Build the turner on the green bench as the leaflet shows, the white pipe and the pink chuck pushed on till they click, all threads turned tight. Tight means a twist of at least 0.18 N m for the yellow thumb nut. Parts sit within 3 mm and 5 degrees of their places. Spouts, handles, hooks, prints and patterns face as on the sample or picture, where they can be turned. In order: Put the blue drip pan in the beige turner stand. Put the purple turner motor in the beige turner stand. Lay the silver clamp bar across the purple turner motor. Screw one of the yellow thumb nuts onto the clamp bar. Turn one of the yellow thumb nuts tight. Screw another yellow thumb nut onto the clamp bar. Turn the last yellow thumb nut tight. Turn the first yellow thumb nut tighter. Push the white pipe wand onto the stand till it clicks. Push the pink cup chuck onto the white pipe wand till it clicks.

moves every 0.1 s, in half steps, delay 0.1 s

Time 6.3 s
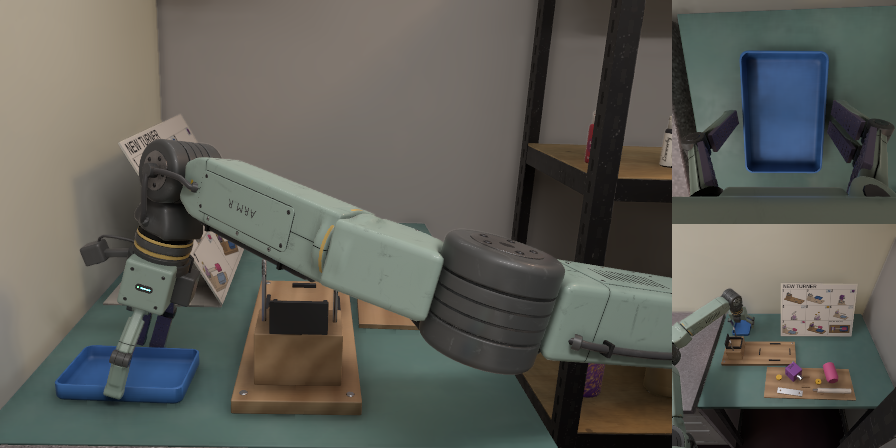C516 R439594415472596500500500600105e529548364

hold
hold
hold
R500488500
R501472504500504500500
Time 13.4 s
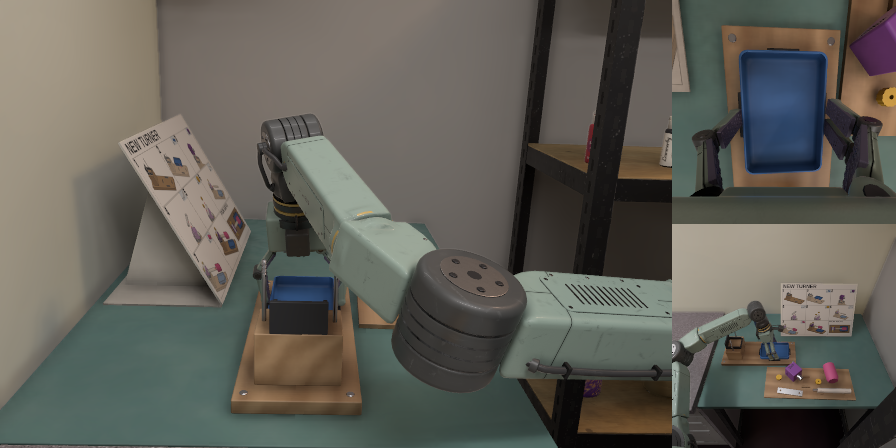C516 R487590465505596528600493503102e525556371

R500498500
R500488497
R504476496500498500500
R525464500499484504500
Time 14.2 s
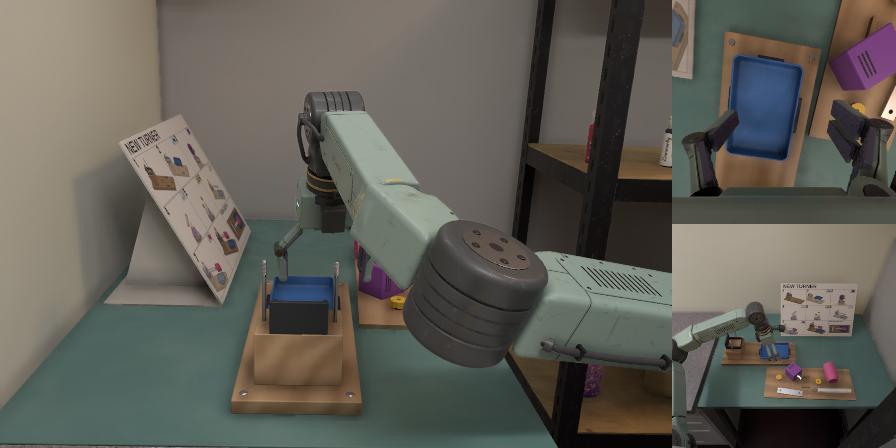C516 R497580467494596527597499524109e528547368

R593472563506446506500e507442541
R573482560507454501500e491478554
R553488552508464500500e487496552
R533494537507476499500
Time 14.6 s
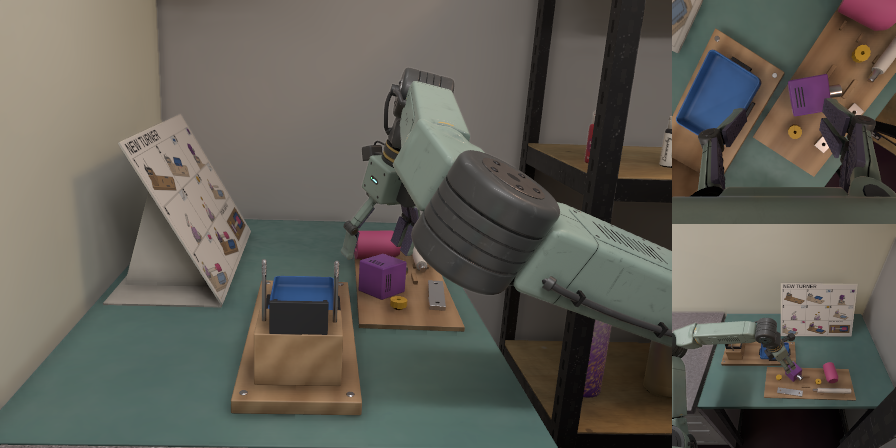C516 R516574479479595524581503559088e529535376

R522496523504486499500
R511498511501492499500
R504500507
hold
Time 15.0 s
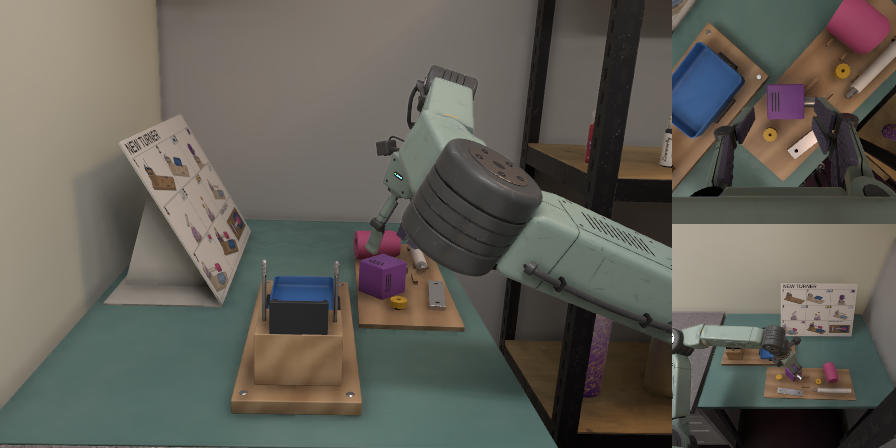C516 R521573485476594524573501569074e528534382

R500500500
hold
hold
R497510503
R494520506501498501500
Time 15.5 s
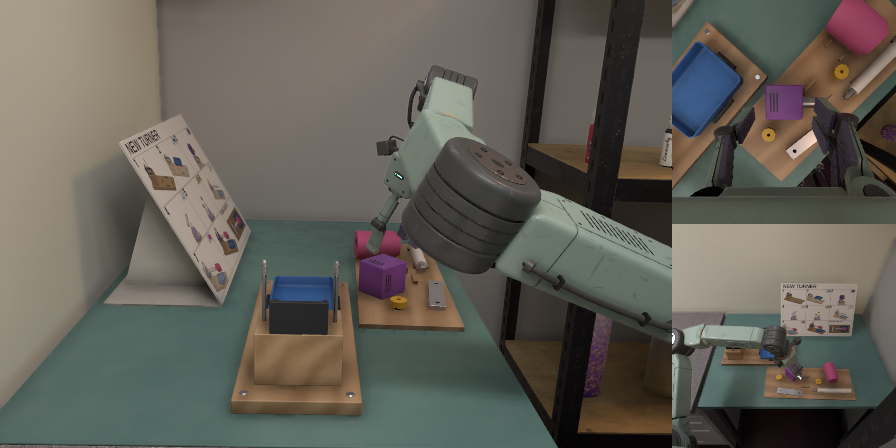C516 R521573486477594524573500569073e528534382

R491534508
R490540510
R491534508
R496520507
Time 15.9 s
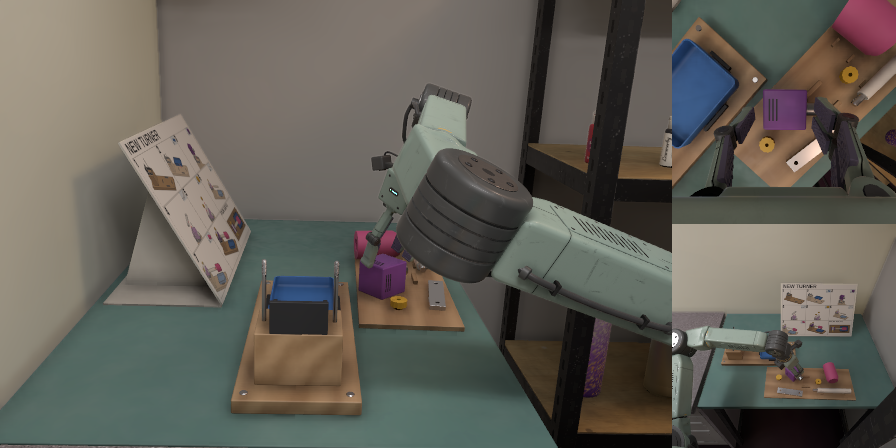C516 R519580487476594524572500570073e527536383

R500508503
R500504500
hold
R500500500501500499470
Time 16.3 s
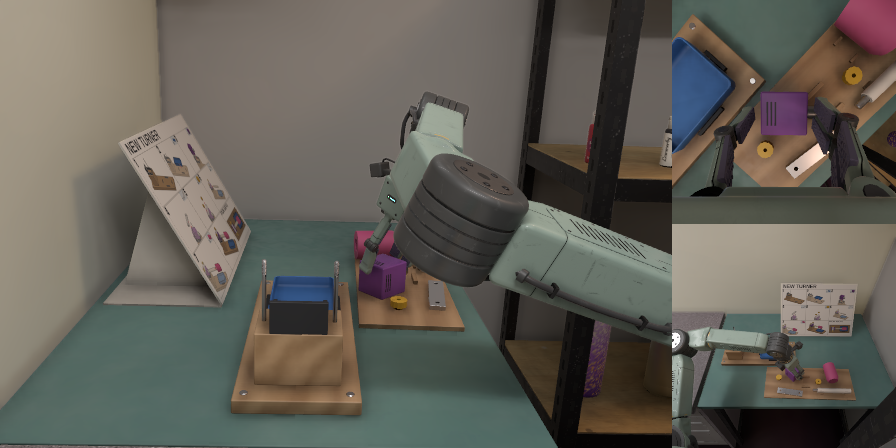C516 R519583488476594525572500570073e526537384

hold
hold
hold
hold
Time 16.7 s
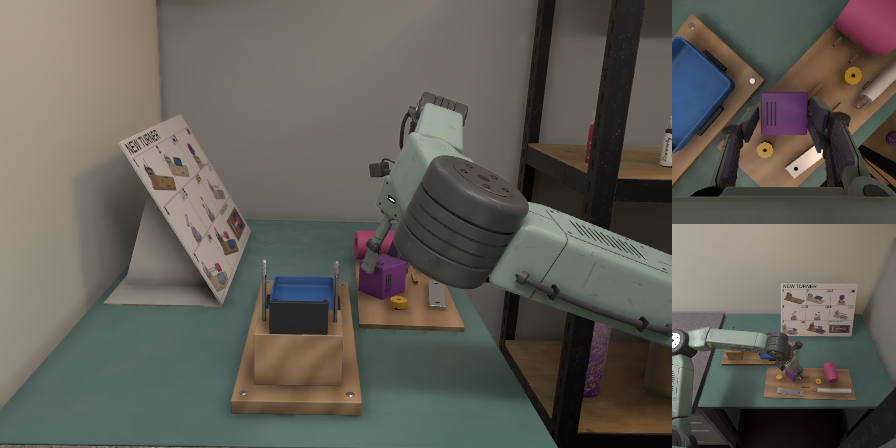C516 R519582488476594525572500570059e526538383

hold
hold
hold
hold
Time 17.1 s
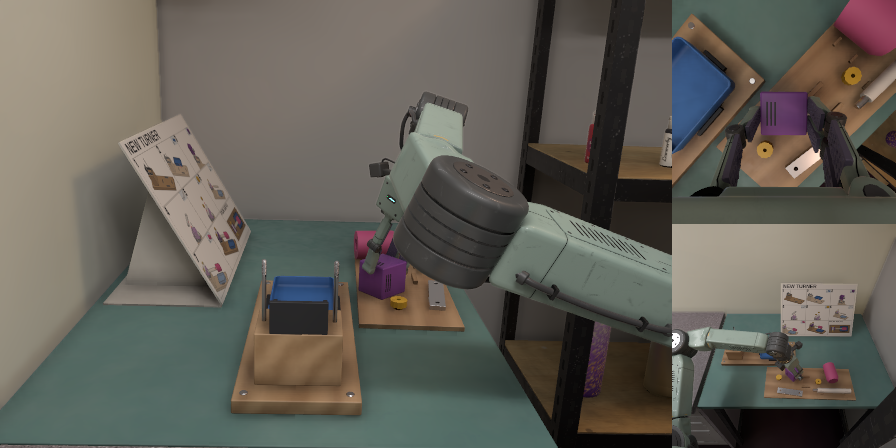C516 R519582488476594525572499570057e526538383

hold
R499486499
R499470493499498499500
R495450469499490499500
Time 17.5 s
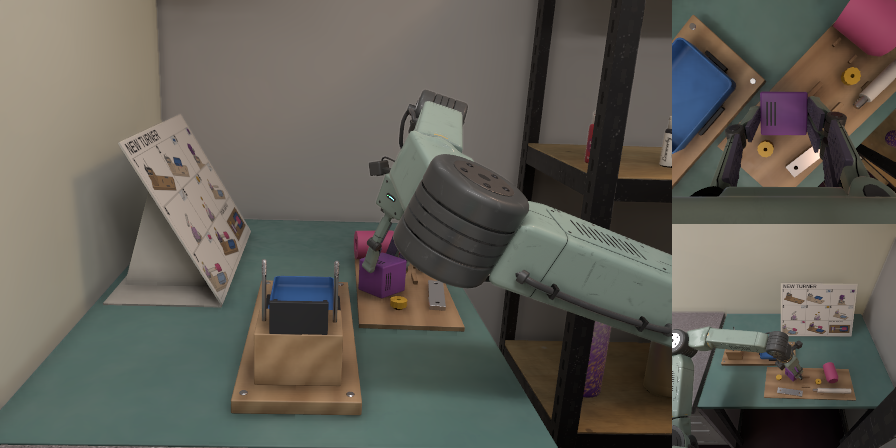C516 R519581488477594525572499570057e526537383

R489438440499480499500
R476434415499472496500
R462434401497468494500
R452438396497466494500e532484435
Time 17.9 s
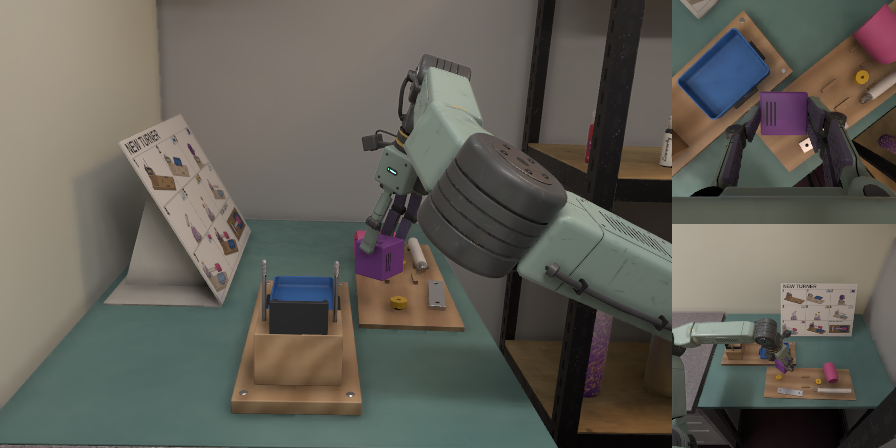C516 R515568474475595520560499580057e530532375

R452438396497466497500e532486441
R450438395497466497500
R450436395497466497500
R449436393499464499500
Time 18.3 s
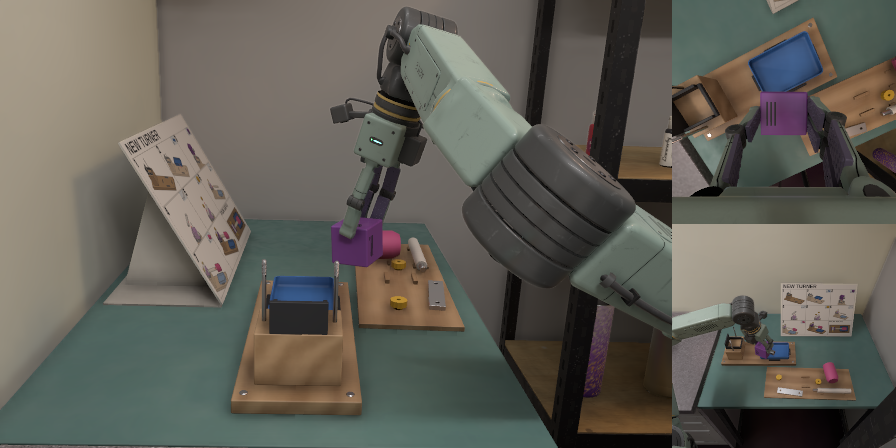C516 R507557455474596514542498591057e538528362

R449440396497466500500
R449446393497466500500
R449460393497466500500
R457498413499470501500
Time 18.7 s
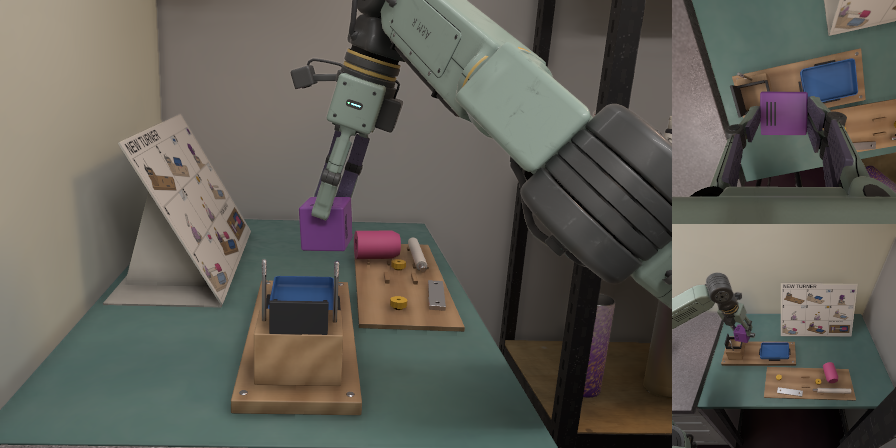C516 R495543429473596505514499599057e546524354

R470532437499476501500
R485542467499484501500
R494532489499490501500
R499518499500494500500
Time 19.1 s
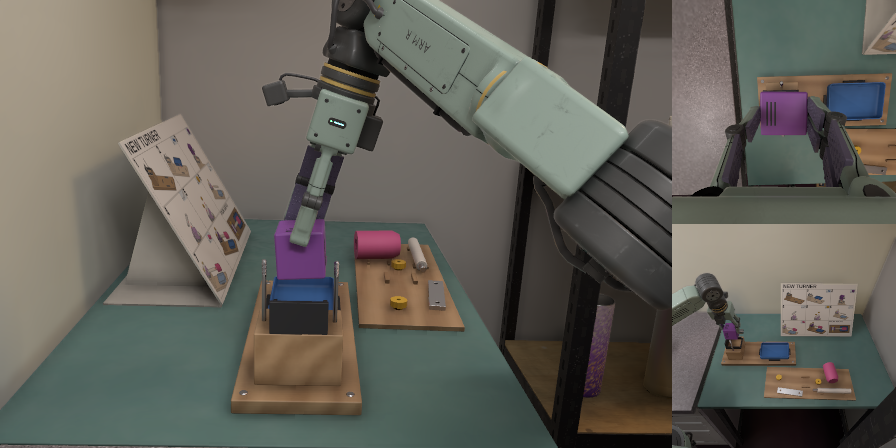C516 R489549418472596500499500600057e550525347

R500510500500496500500
hold
hold
hold
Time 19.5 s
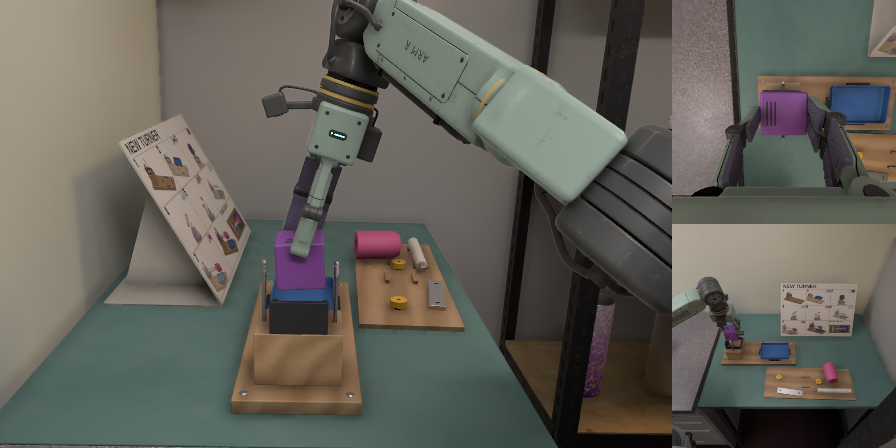C516 R489551417472596499496500600057e550526346

R500510500501500499500e494512497
R500524500
R499532499
R500530497
